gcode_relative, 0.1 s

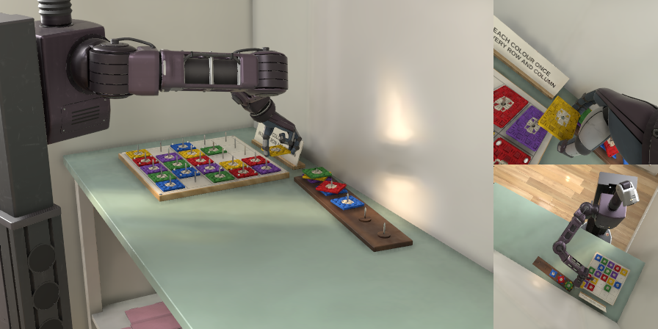R 583 -121 80, 1 3 -100, 93 -37 0, 54, tips 13 6 104, 20 73 105, 6 73 105, -8 34 50, -18 34 46. Base. Camera -774 -1384 717, 66 67 -34, 71 -70 -1

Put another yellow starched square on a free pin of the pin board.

G91 G1 X6.8 Y23.2 Z-0.1 A0.0 B0.0 C0.0 S39.8
